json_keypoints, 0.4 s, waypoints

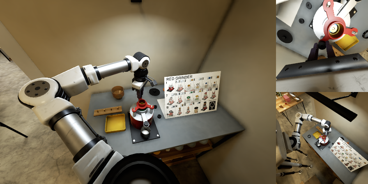R 679 20 202, 0 0 -100, -92 40 0, 25. Base. Head 4 44. Camera 252 6 633, 72 5 -69, 6 -100 0
{"arm": {"points": [679.2, 19.5, 322.4, 700.2, 10.5, 202.5, 658.6, 28.6, 202.4]}, "base": [0.0, 0.0, 0.000], "head": [0.065, 0.761]}

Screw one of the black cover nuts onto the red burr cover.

{"arm": {"points": [677.9, 19.8, 322.4, 684.1, 0.2, 202.4, 672.0, 39.4, 202.4]}}
